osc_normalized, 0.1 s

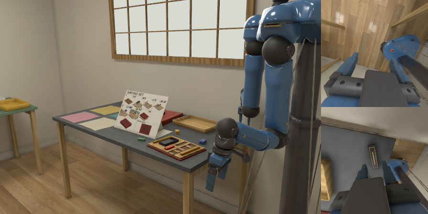R 54 -579 56, 0 0 -100, -97 24 0, 44. L 305 376 124, 14 -8 -99, -47 -88 1, 94. Base. Camera 371 1326 654, 14 -96 -25, -99 -14 -2

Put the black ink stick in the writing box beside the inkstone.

[0.000, -0.007, -0.027, 0.000, 0.000, 0.000, 0.07, 0.000, 0.000, 0.000, 0.000, 0.000, 0.000, -1.00, 0.000, 0.000, 0.000]
